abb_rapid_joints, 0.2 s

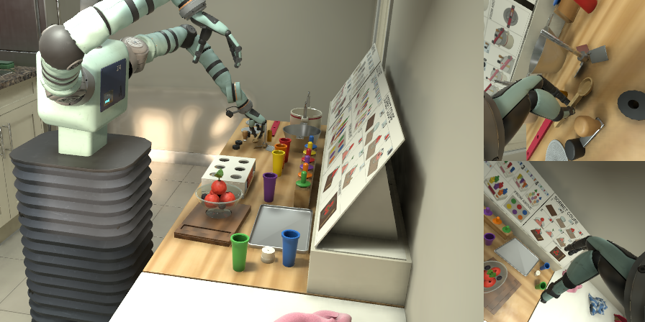R joints 112 85 -67 99 -120 107 -173, 480 -289 463, 0 0 -100, 100 0 0, 81, tips 13 -10 103, 18 89 104, 3 90 105. L joints 72 90 -107 98 41 -27 71, 470 502 22, 1 24 -97, -100 6 0, 0, tips 13 -30 104, 13 -47 106, 5 -37 57. Torso joints 284. Base. Camera 763 -1495 697, -16 92 -36, 98 19 3
T_ROB_R: MoveAbsJ [112.3,85.0,-67.0,99.2,-120.2,107.2,-172.6], vmax, fine, tool0;
T_ROB_R: g_MoveTo 80.6;
T_ROB_R: Set_thumb [12.6,-10.4,103.3];
T_ROB_R: Set_index [17.8,89.0,104.3];
T_ROB_R: Set_middle [3.4,89.6,105.3];
T_ROB_L: MoveAbsJ [72.2,90.2,-107.2,97.9,40.7,-26.7,71.2], vmax, fine, tool0;
T_ROB_L: g_MoveTo 0.0;
T_ROB_L: Set_thumb [12.8,-30.2,104.3];
T_ROB_L: Set_index [13.4,-46.9,105.7];
T_ROB_L: Set_middle [5.3,-36.8,57.0];
Set_torso [283.9];
Set_base [0.0,0.0,0.0];

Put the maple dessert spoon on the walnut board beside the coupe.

T_ROB_L: MoveAbsJ [73.5,90.9,-107.8,98.6,42.3,-26.9,69.8], vmax, fine, tool0;
T_ROB_L: Set_thumb [13.4,-37.5,102.0];
T_ROB_L: Set_index [14.3,-38.5,102.4];
T_ROB_L: Set_middle [5.3,-36.8,54.4];
Set_base [0.0,0.2,0.0];
